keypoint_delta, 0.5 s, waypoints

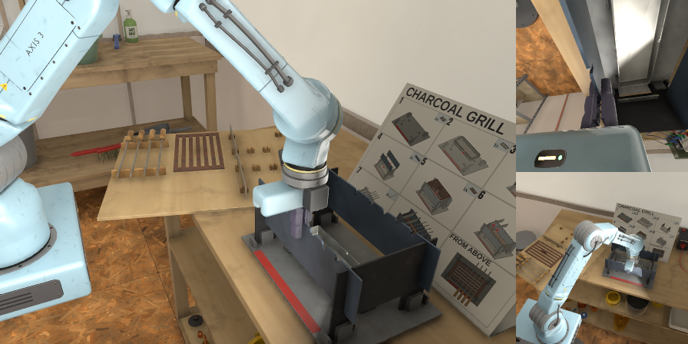R 72 389 536, 0 100 -1, 90 0 44, 3. Base. Camera 510, 0 47 88, 100 -1 0

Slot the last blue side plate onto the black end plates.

R498500498486500497514500511 B500500500
